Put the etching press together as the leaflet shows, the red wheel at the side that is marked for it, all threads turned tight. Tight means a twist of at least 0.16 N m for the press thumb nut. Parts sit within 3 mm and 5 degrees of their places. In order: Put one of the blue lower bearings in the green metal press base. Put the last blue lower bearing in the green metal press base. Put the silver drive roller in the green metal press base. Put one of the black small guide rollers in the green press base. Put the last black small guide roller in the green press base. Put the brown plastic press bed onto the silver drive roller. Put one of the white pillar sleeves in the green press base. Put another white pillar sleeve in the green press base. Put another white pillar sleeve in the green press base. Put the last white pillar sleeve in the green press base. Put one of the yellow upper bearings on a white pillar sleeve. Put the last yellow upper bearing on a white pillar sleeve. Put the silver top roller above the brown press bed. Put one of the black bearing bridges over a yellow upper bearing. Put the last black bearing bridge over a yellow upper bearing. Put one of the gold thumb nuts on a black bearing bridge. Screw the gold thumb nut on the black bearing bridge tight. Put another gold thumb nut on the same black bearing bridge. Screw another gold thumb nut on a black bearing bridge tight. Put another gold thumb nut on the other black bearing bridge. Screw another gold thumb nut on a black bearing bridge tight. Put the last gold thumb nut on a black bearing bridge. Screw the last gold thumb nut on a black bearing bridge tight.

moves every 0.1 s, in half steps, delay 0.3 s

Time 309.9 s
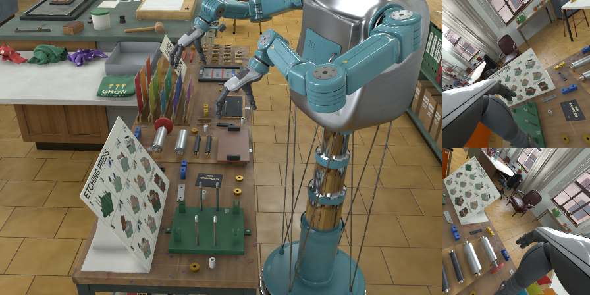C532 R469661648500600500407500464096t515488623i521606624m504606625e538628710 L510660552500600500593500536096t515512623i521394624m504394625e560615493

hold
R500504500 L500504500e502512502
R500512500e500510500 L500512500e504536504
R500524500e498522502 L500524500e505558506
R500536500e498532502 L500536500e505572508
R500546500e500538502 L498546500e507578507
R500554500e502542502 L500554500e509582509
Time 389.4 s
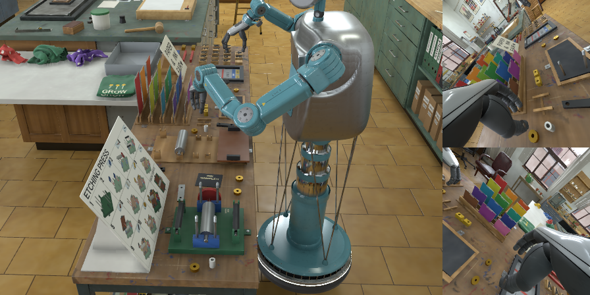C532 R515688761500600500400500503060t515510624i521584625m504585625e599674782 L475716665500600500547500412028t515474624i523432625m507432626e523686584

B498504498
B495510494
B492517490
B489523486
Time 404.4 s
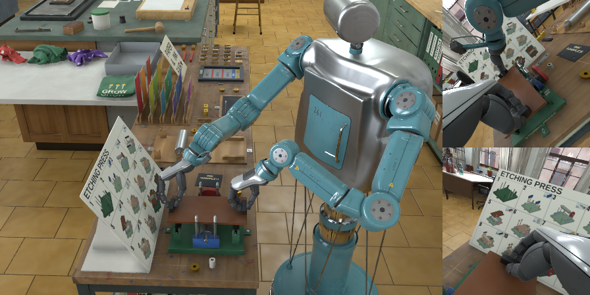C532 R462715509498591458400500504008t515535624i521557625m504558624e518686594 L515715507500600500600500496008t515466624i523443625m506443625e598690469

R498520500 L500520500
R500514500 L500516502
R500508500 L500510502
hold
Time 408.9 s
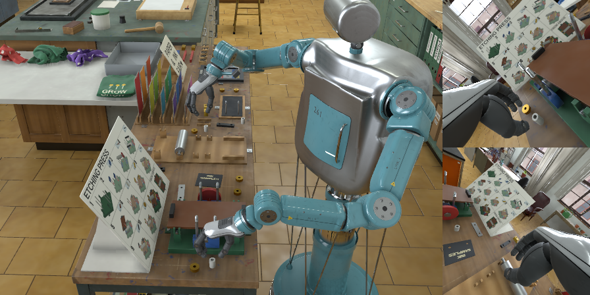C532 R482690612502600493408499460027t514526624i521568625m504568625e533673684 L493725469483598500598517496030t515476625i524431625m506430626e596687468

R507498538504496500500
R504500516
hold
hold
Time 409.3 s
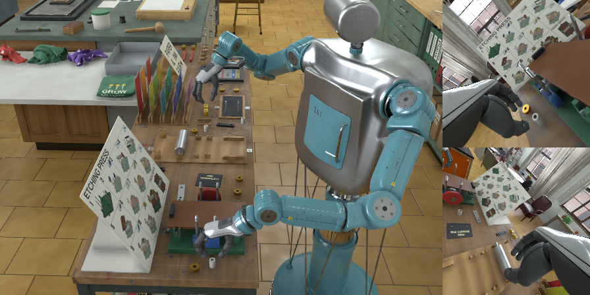C532 R486688631500600500411500454027t514526624i521568625m504568625e547682686 L493725469483598500598517496030t515476625i524431625m506430626e596688468

L500502502
L500512508
L500524514
L500536516
L500542516t500496500i500502500m500503500
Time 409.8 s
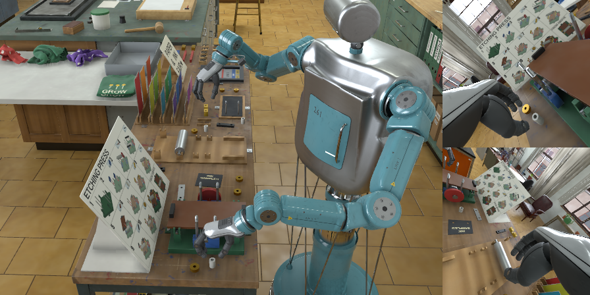C532 R486688632500600500412500453027t514526624i521568625m504568625e547682686 L493725469483598500598517496030t515476625i524431625m506430626e596688468

L500540512t500494500i500508500m500509500
L502532506t500494500i500511500m500511500
L502518502t500495500i500505500m500506500
L500506500t500495500i500504500m500504500
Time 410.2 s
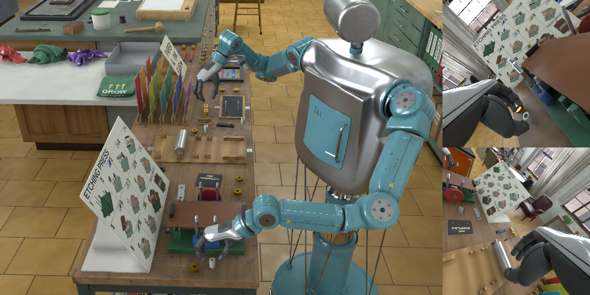C532 R486688632500600500411500453027t514526624i521568625m504568625e547682686 L492732472483598500598517496029t515475625i524431625m506431626e596690470

Lt500499500i499500500m500501500
Lt500495498i499504499m500504498
Lt501489496i499506498m500506497
L500500500t501485495i499508498m500508497
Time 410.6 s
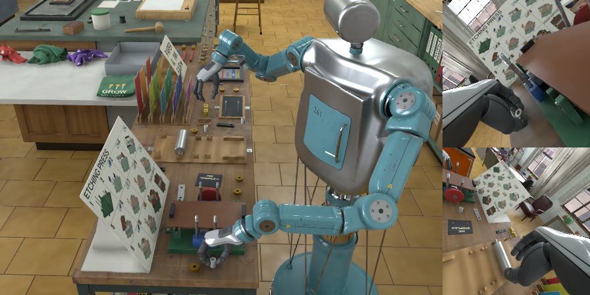C532 R486688632500600500411500453027t514526624i521568625m504568625e547682686 L493736473483598500598517496013t515468625i524440625m506440626e597692471

hold
hold
hold
L500482500
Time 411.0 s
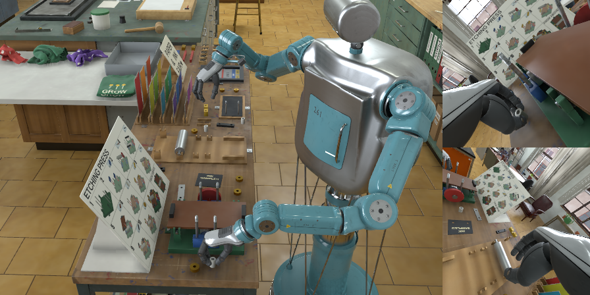C532 R486688632500600500411500453027t514526624i521568625m504568625e547682686 L493736473483598500598517496008t515465624i524442625m506443625e596692471

L500458500
L500430498e498476476
L500408498502500500500
L500390502
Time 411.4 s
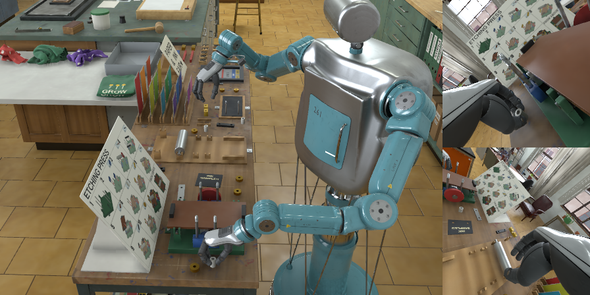C532 R486688632500600500411500453027t514526624i521568625m504568625e547682686 L493735473483598501598517496008t515466624i524442625m507443625e597692471

L500380508
L502386532500502500500
L503402560
L507430590500504500500
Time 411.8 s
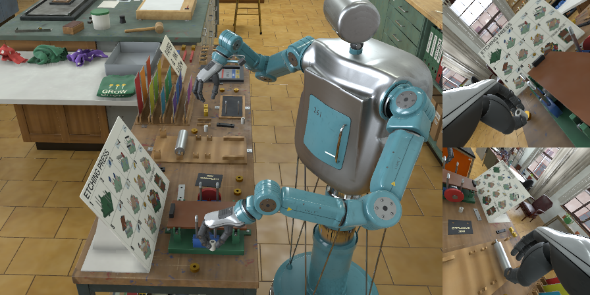C532 R486688632500600500411500453027t514526624i521568625m504568625e547682686 L493716473482598501598518496008t515466624i524442625m507443625e596686466

L506456612
L506470620500504498500
L508472622500506498500
L508474622
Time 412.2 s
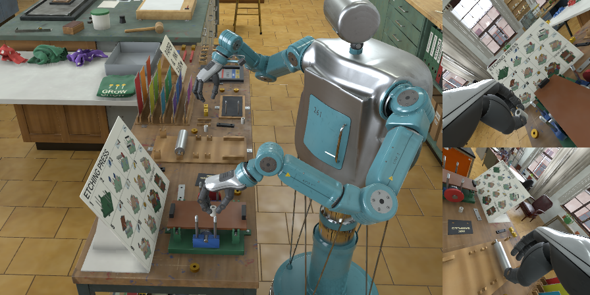C532 R486688632500600500411500454027t514526624i521568625m504568625e547682686 L493696485482598501598518495008t515465624i524442625m507443625e590680465

L508484620500504500500
L507516598502504500500
L503548570502504500500
L501558538
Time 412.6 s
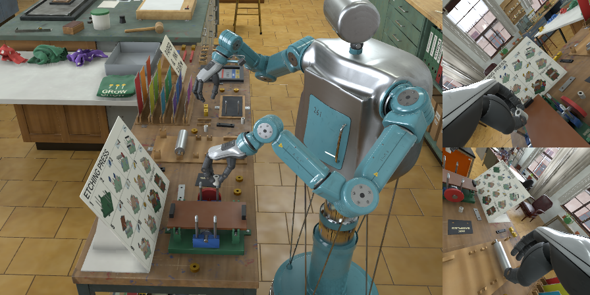C532 R486688632500600500411500454027t514526624i521568625m504568625e547682686 L495689510483599501598517492008t515465624i524442625m507443625e581681473

L502548514
L502528502
L500510500
hold
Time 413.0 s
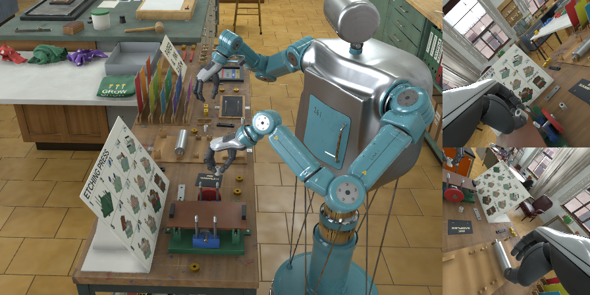C532 R486688632500600500411500453027t514526624i521568625m504568625e547682686 L496696526483598502598517490008t515465624i524442625m507443625e579686481

hold
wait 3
L498504498
L498510496504500498500e502496494
L498512496506500496500t502487496i498507497
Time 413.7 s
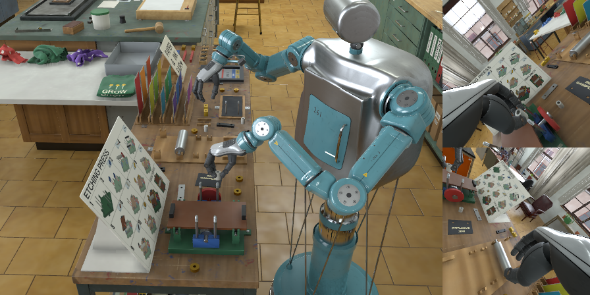C532 R486688632500600500411500453027t514526624i521568625m504568625e547682686 L496700527483598503598517489008t515465624i524442625m507443625e580688482

L498512496504500496500
L498512498502500498500
L500512500
L500512500
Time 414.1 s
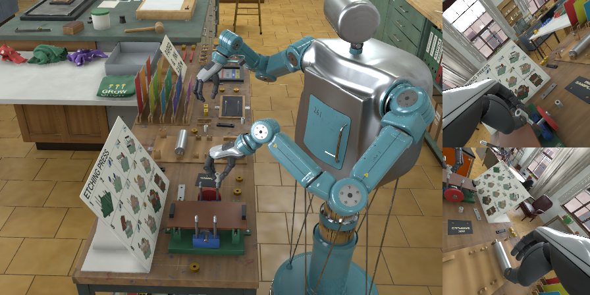C532 R486688632500600500411500453027t514526624i521568625m504568625e547682686 L496702526485599505598516490008t515466624i524442625m507444625e580687481

L500510500
L500506500
hold
hold
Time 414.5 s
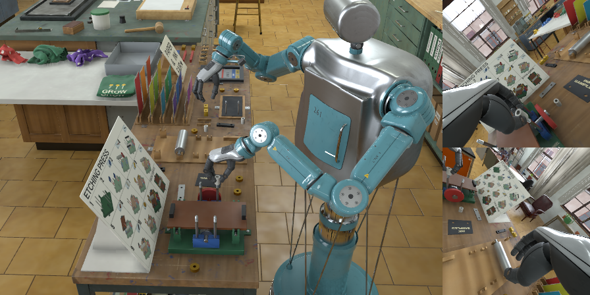C532 R486688632500600500411500453027t514526624i521568625m504568625e547682686 L496704526485599506598516490008t516466624i523442625m507444625e581688481

hold
L500510500
L500520500
L500522500
L500518500
hold
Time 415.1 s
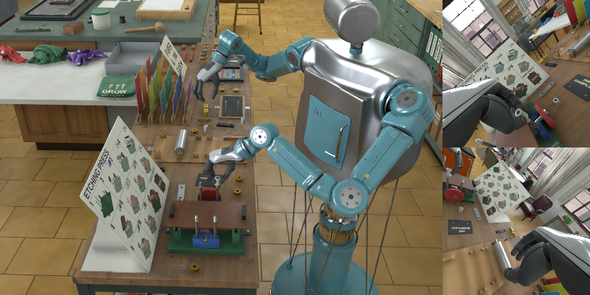C532 R486688632500600500411500453027t514526624i521568625m504568625e547682686 L496706526485599506598516490008t516466624i523442625m507444625e582689481

hold
hold
L500512500
L500528500
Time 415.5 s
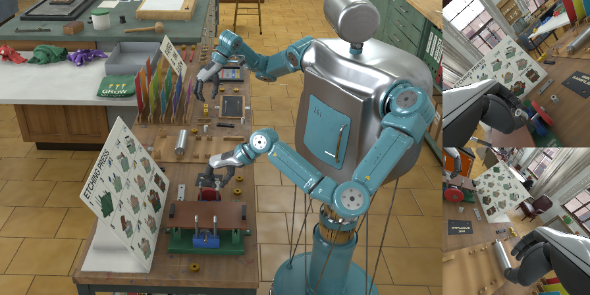C532 R486688632500600500411500453027t514526624i521568625m504568625e547682686 L496709526485599506598515490008t516466624i523442625m507444625e583690481

L500544500
L500552500
L502548500
L502536500t500490497i499505498m499504498
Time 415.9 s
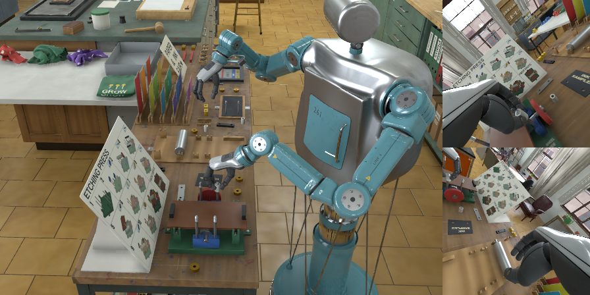C532 R486688632500600500411500453027t514526624i521568625m504568625e547682686 L496712526485599506598516490008t516466624i523442625m507444625e584691482

L500520500t500497499i500502499m500501499
Lt500501500i500499500m500499500
L500502500t500502500i500499500
Lt500502500i500498500m500498500
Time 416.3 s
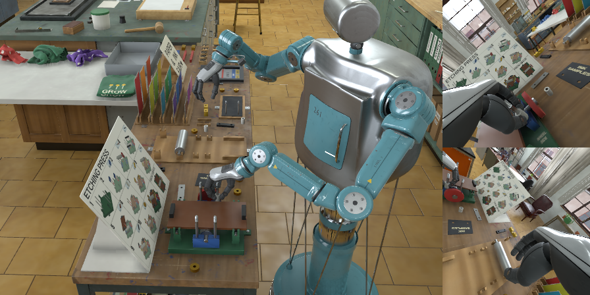C532 R486688632500600500411500453027t514526624i521568625m504568625e547682686 L496722526485599506598515490008t516466624i523442625m506444625e587695483

Lt500502500i500498500m500498500
Lt500505500i500494500m500492500
Lt500504500
hold
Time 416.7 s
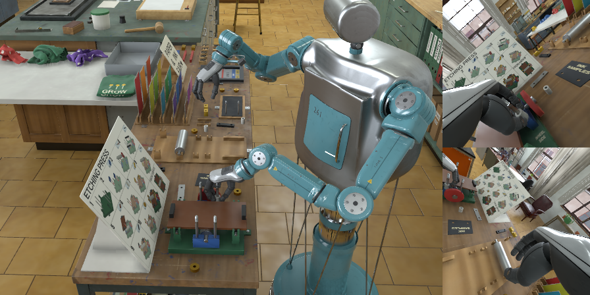C532 R486688632500600500411500453027t514526624i521568625m504568625e547682686 L496723526485599506598516490012t515468624i524440625m506442625e587695483

hold
hold
hold
hold
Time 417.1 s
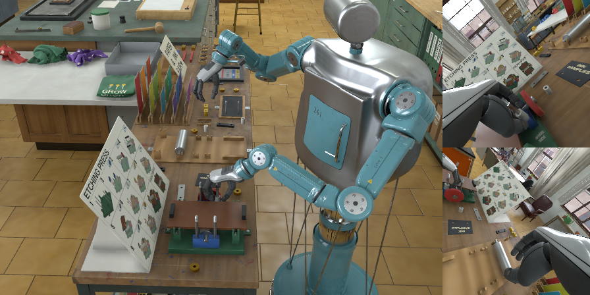C532 R486688632500600500411500453027t514526624i521568625m504568625e547682686 L496723526485599506598515490023t515472624i524434625m506434625e587695483

L500480500
L500458500
L500428500
L506408500
L528398500
L556402499e494470472
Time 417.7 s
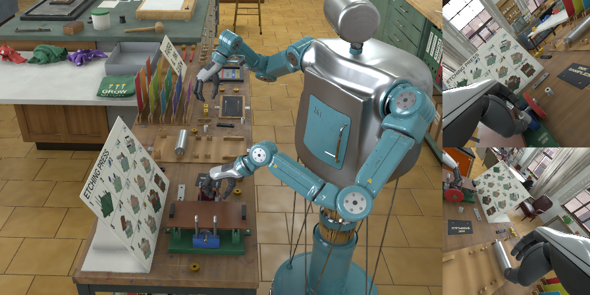C532 R486688632500600500411500453027t514526624i521568625m504568625e547682686 L496718526485599506598516490023t515472624i524434625m506434625e586694483

L588434497e523488462
L612474496
L618518494
L606550494
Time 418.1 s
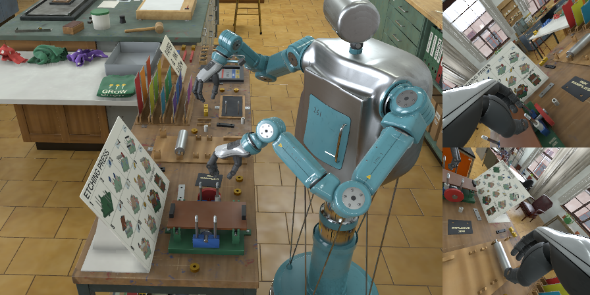C532 R486688632500600500411500453027t514526624i521568625m504568625e547682686 L502698526485599506598516490023t515472624i524434625m506434625e583688479

L576578497
L544590499
R498500500 L520580500
L508556500
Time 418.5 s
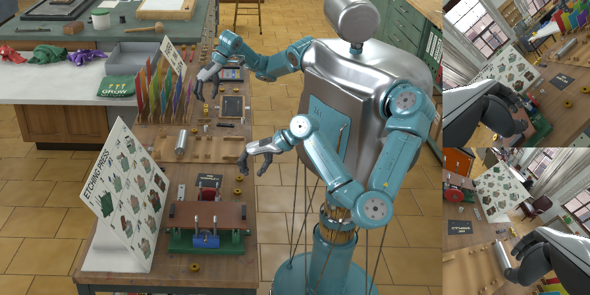C532 R486688632500600500411500453027t514526624i521568625m504568625e547682686 L525699525484599506598516490023t515472624i524434625m506434625e597692472

L502530500
hold
hold
hold
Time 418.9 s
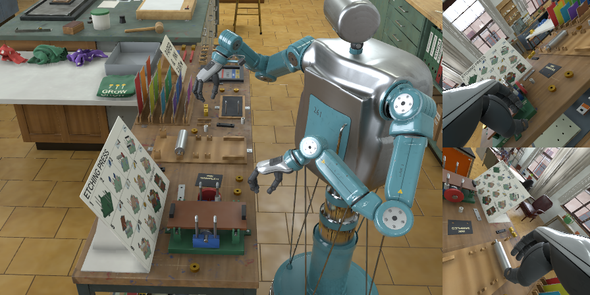C532 R486688632500600500411500453027t514526624i521568625m504568625e547682686 L531715525485599506598516490023t515472624i524434625m506434625e610698471

B500498497
B500493490
B501485479
B501477467
B501470456
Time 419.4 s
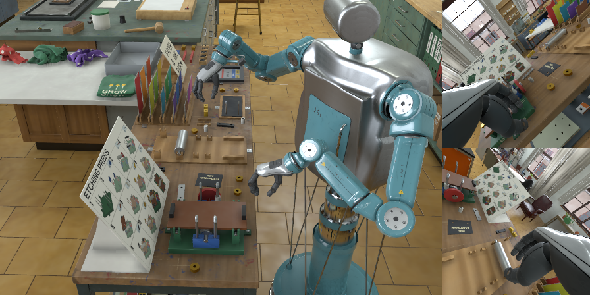C532 R486687632500600500411500454027t514526624i521568625m504568625e547682686 L531716525485599506598516490023t515472624i524434625m506434625e610698472

B501463447
B501458439
B500454433
B500450428
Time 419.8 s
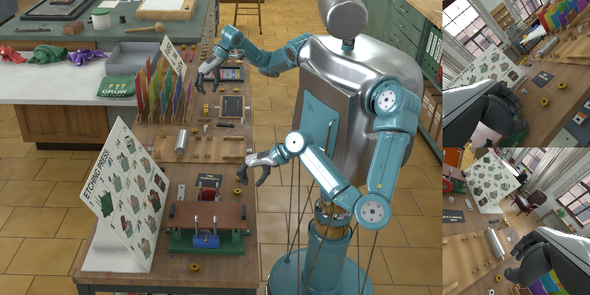C532 R487687652500600500407500462027t514526624i521568625m504568625e553682700 L521716541486599507597516480023t515472624i524434625m506434625e596698480

B500448425
B499447424
L500500500 B499448424
B500449426
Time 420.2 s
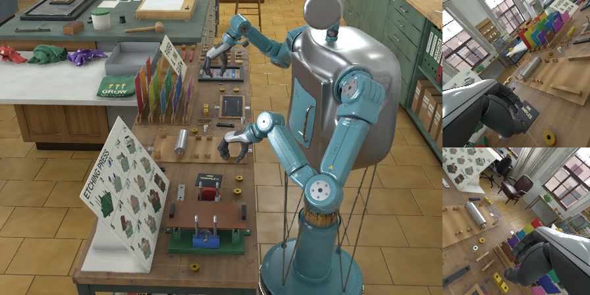C532 R495687694500600500402500482027t514526624i521568625m504568625e570682727 L507716578487599510591515461023t515472624i524434625m506434625e567698504

B500452430
B500456435
B500461442
B501466451
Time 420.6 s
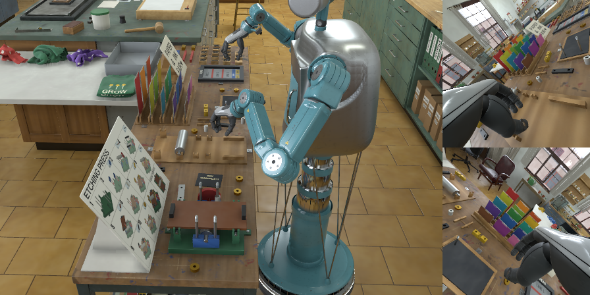C532 R516688739500600500400500505027t514526624i521568625m504568625e596682754 L500716624490599512579515441023t515472624i524434625m506434625e541698537

B501473460
B501480471
B501488482
B500495493
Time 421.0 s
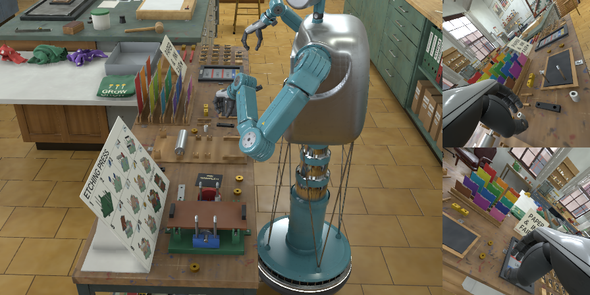C532 R538688770500600500403500523027t514526624i521568625m504568625e620682770 L502716660492599514567515428023t515472624i524434625m506434625e527698567

hold
hold
hold
hold
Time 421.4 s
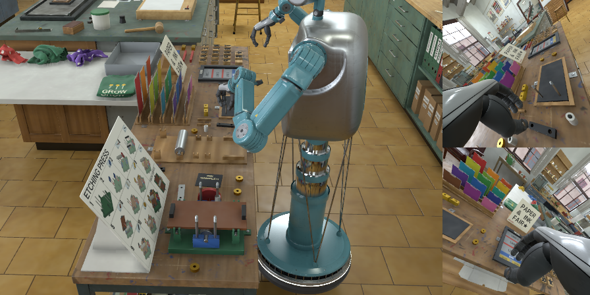C532 R547688779500600500404500529027t514526624i521568625m504568625e628682774 L504716672493599514563515424023t515472624i524434625m506434625e523698577

L492500486499496499500t500503500i500497500m500497500
L481502466499494499500
L467504443499490499500
L458506424496486499500m500499500
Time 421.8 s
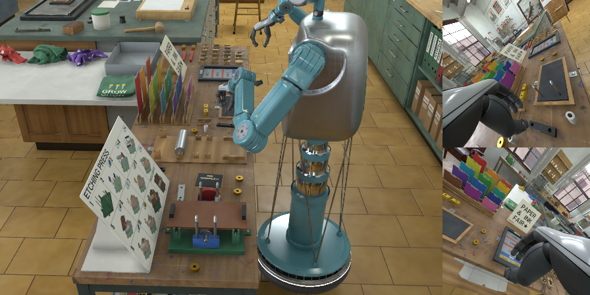C532 R547688779500600500404500529027t514526624i521568625m504568625e628682774 L504716671493599515563516424023t515472624i524434625m506434625e523698577

L448506408494482497500
L443506400493478496500
L441506396494478494500
L441506396496480496500
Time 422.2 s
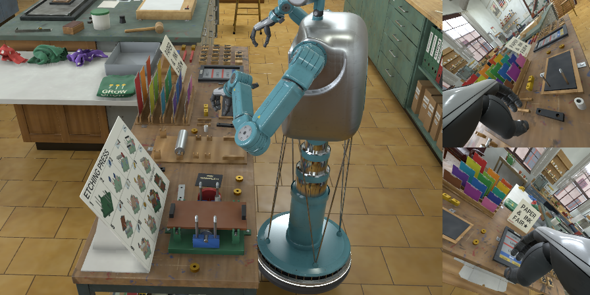C532 R547688779500600500404500529027t514526624i521568625m504568625e628682774 L498717660493599512568513428029t515475624i524431625m506431625e525695567

L443506394494480497500
L448508391493478496500e523432434
L457508389494478494500
L464508385494476494500
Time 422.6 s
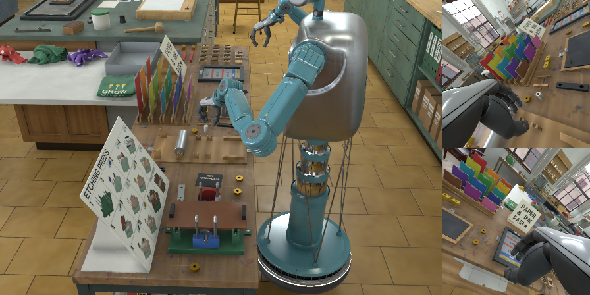C532 R547688779500600500404500529027t514526624i521568625m504568625e628682774 L485718638495600508579508439029t515475624i524431625m506431625e529684550

L475508382494476494500
L485506381496476496500
L495506380497478494500
L505508381496478493500
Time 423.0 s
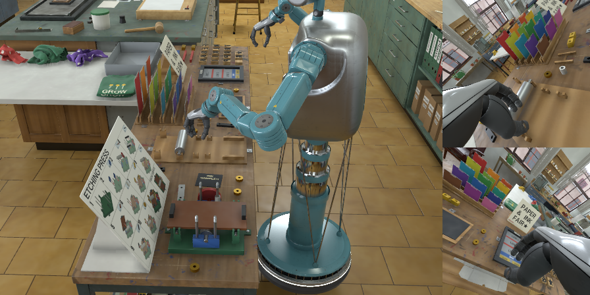C532 R547688779500600500404500529027t514526624i521568625m504568625e628682774 L476720614499600503588503453029t515475624i524431625m506431625e535669537

L514508381496476493500
L521508380496476493500
L525506382496478493500
L525506385496478493500
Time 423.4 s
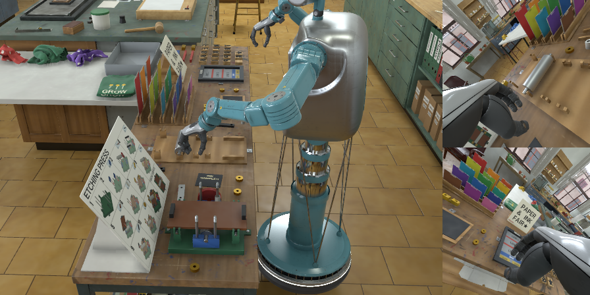C532 R547688779500600500404500529027t514526624i521568625m504568625e628682774 L475722585503600500595497470029t515475624i524431625m506431625e541638529

L523508392497480494500
L522506404497482494500
L516504427499486496500
L511504451499490496500
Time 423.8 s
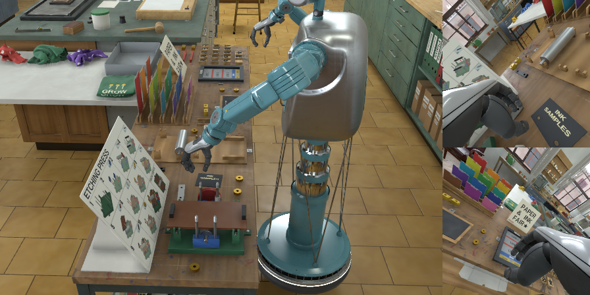C532 R547688779500600500404500529027t514526624i521568625m504568625e628682774 L480723563508600499599492485029t515475624i524431625m506431625e544624530

L506502475
hold
L500500500
hold
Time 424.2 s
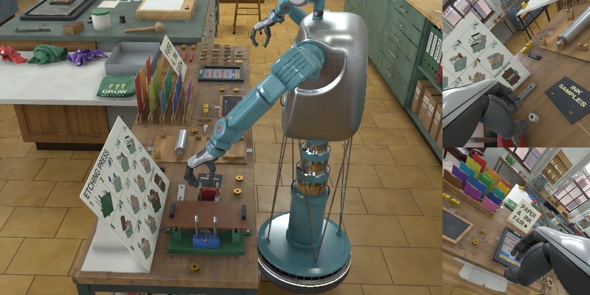C532 R547688779500600500404500529027t514526624i521568625m504568625e628682774 L483724547511599500599489495029t515475624i524431625m506431625e546618531

hold
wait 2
L500514506
L501528513
L501538516
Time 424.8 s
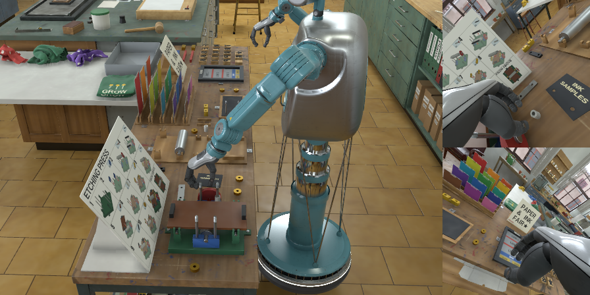C532 R547688779500600500404500529027t514526624i521568625m504568625e628682774 L484724546511599499599489496029t515475624i524431625m506431625e546618532

L501544518501500499500t500498500i500502500m500502500
L501542513t500493500i500507500m500508500
L500534506t500494500m500505500
L500518500t500496499i500501499m500502499
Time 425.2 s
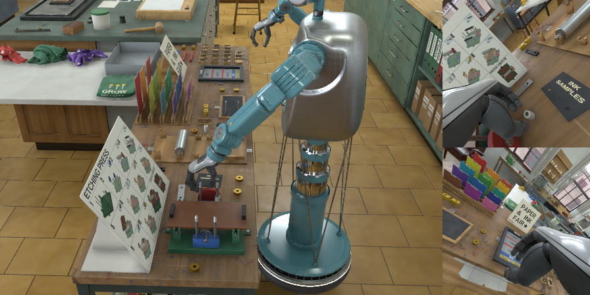C532 R547688779500600500404500529027t514526624i521568625m504568625e628682774 L484730549512599499599488496029t515475624i524431625m506431625e546623530

L500506500t500500501i500501500m500502500
Lt500498501i500503501m500504501
Li500503501m500504501
Lt500494500i500505500m500505500
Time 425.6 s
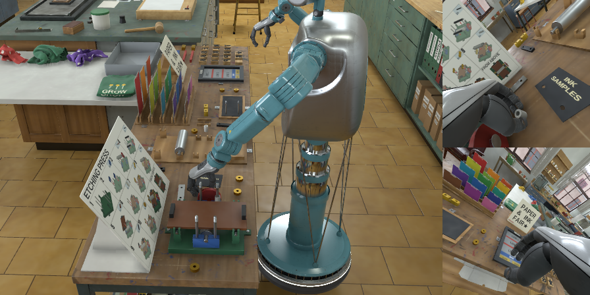C532 R547688779500600500404500529027t514526624i521568625m504568625e628682774 L484736550512599500599488496018t515469624i524436625m506436625e545631528

Lt500496499i500502499m500502499
Lt500491497i499504499m500504498
Lt501486495i499506498m499507496
hold
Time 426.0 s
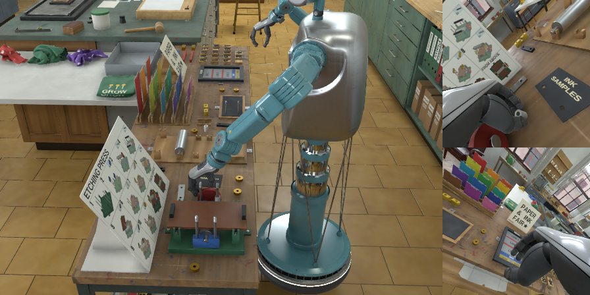C532 R547688779500600500404500529027t514526624i521568625m504568625e628682774 L484736550512599500599488496011t515467625i524441625m507440626e545631528

Lt500491497i499504498m500506497
Lt501492498m500505498
Li499505498
hold
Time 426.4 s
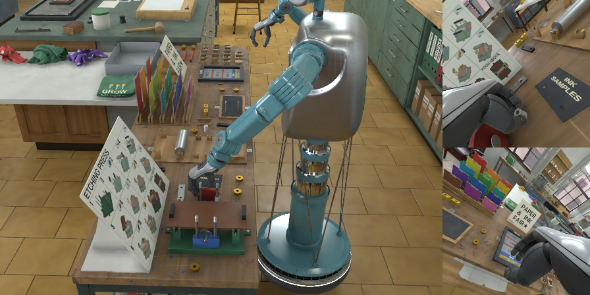C532 R547688779500600500404500529027t514526624i521568625m504568625e628682774 L484736550512599500599488496008t515464624i524441625m506441625e545631528

hold
hold
hold
L501500499
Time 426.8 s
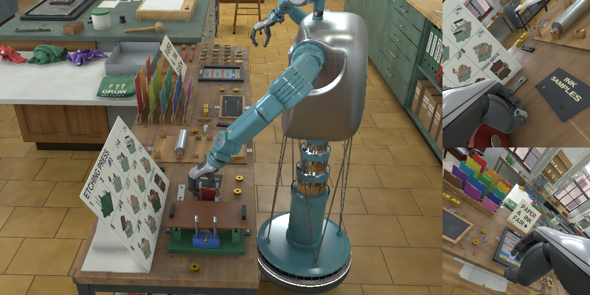C532 R547688779500600500404500529027t514526624i521568625m504568625e628682774 L484736550512599500599488496008t515465624i524441625m506441625e545631528

hold
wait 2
L500482500
L500462497
L500438489
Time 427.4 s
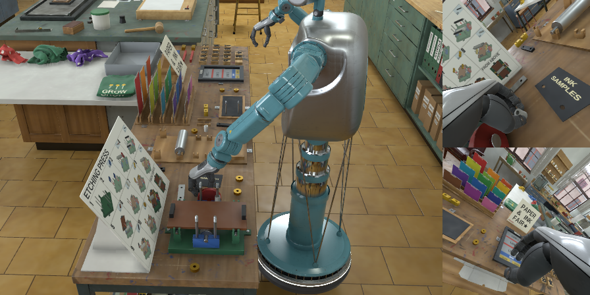C532 R547688779500600500404500529027t514526624i521568625m504568625e628682774 L484736550512599500599488496008t515465624i524442625m506441625e545631528

L499422476500504500500
L498410458500508500500
L497404442500510500500
L493400438500510500500
